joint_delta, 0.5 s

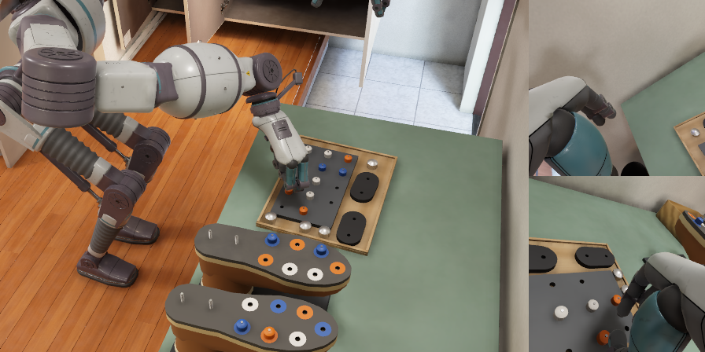R joints -22 126 49 122 63 -84 118, 703 -322 57, 1 0 -100, 65 -76 1, 9, tips 24 37 134, 26 79 135, 9 54 92. L joints 142 27 -75 100 71 -98 70, 761 -24 346, 0 0 -100, -100 0 0, 119, tips 22 14 152, 30 -130 154, 6 -130 154. Torso joints 271. Base. Camera 922 -1332 1052, -19 70 -69, 97 26 0

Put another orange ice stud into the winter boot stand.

R491504498501495504510501t500500499i500499500m500500500 B500500500
